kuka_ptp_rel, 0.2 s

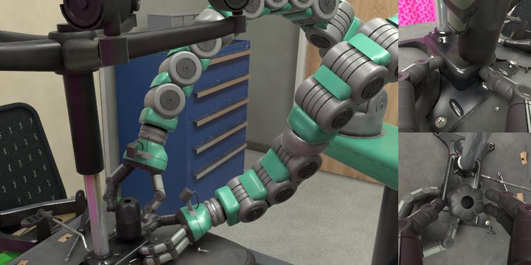R joints -15 17 9 19 10 9 36, 817 -66 837, 44 26 -86, 68 -72 13, 56, tips 0 -37 146, 12 36 147, -12 36 147. L joints -44 20 27 27 -7 -22 65, 793 -46 763, 95 -14 -29, -14 -99 0, 53, tips 0 29 145, 12 -37 146, -12 -45 146. Camera 1036 697 1281, -42 -85 -33, -90 44 1

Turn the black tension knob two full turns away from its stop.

R: PTP_REL {A1 -3.63, A2 1.03, A3 4.59, A4 -2.57, A5 1.70, A6 4.15, A7 -18.34}
R: GRIP(56.5)
L: GRIP(37.8)
